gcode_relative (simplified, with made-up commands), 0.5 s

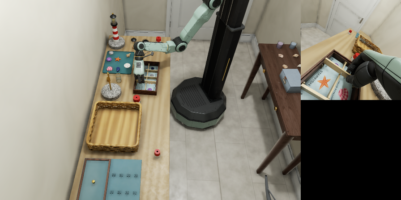R 666 152 66, -2 9 -100, 42 90 7, 0, tips 20 46 148, 30 65 150, 9 65 150, -13 52 67. Base. Camera 1041 1440 1522, -20 -59 -79, -94 33 0

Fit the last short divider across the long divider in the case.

G91 G1 X0.8 Y-0.3 Z-3.8 A-0.7 B-2.0 C0.1 S0.1
